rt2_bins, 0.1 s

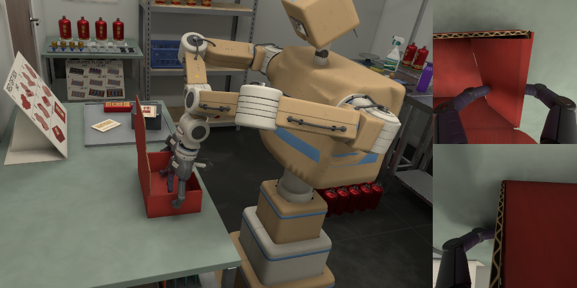R 454 -145 4, 50 1 -87, 0 100 1, 23, tips 0 -20 130, 0 20 131. L 454 63 43, 22 0 -98, 0 100 0, 48, tips 0 32 130, 0 -32 131. Base. Camera 640 884 685, -31 -83 -47, -95 30 10

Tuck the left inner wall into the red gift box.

0 128 128 128 128 128 128 189 128 128 128 128 128 128 128 129 127 129 123 128 197 128 128 128 128 128 127 128 128 128
